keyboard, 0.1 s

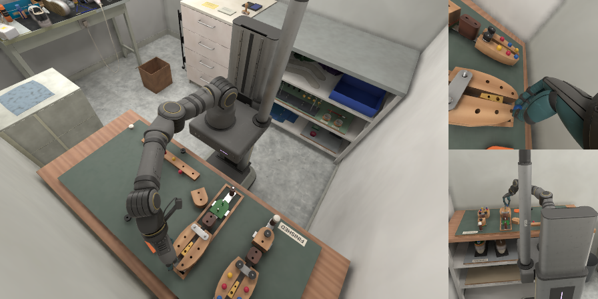R -106 691 98, 0 100 3, 40 3 -92, 8, tips 12 27 104, 18 47 106, 3 47 105. Base. Camera 773, 5 82 57, 100 -7 0

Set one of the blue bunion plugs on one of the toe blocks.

> f1 x8
